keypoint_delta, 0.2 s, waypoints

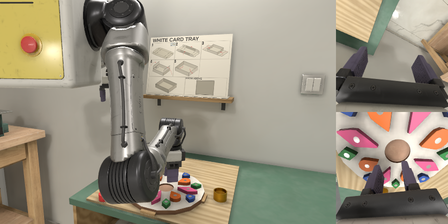R 15 363 741, 0 100 0, -20 0 98, 39. L -243 124 1010, 0 100 0, -100 0 6, 94. Base. Camera 1290, 0 18 98, 100 -1 0

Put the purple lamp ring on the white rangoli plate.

R464496515518501471476501526 L500500500
